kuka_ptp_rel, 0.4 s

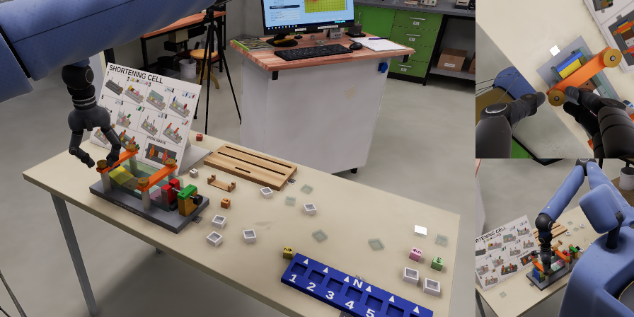R joints 105 25 -114 134 -70 -3 -121, 510 -68 139, 2 -2 -100, 73 -68 3, 32, tips 0 -28 176, 15 27 178, -15 27 178. Torso joints 784. Base. Camera -103 -864 727, 75 40 -53, 48 -88 2

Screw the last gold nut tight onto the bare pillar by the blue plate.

PTP_REL {A1 0.17, A2 0.77, A3 -0.87, A4 0.59, A5 1.46, A6 -1.36, A7 -38.92}
GRIP(32.3)
SET_torso({t1 1.1})
